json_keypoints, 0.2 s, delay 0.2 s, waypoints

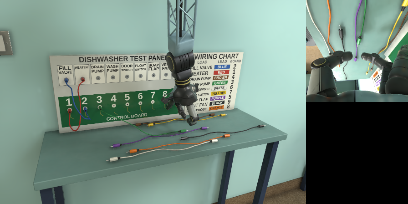R 651 -48 68, 2 -29 -96, 94 -31 11, 22, tips 0 -24 158, 30 123 159, 0 22 160, -30 123 158. Camera 117 626 450, 70 -62 -34, -65 -76 3
{"arm": {"points": [648.3, -13.9, 182.8, 631.0, -41.7, 65.5, 670.9, -54.7, 70.3], "thumb": [0.0, -23.9, 157.6], "index": [30.3, 122.7, 158.8], "middle": [0.0, 21.6, 160.2], "ring": [-30.3, 123.1, 158.5]}}

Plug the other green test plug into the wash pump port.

{"arm": {"points": [665.0, -13.7, 174.1, 641.5, -38.0, 57.0, 677.7, -59.5, 61.8], "thumb": [0.0, -23.8, 157.6], "index": [30.3, 125.1, 157.1], "middle": [0.0, 21.8, 160.3], "ring": [-30.3, 125.6, 156.0]}}
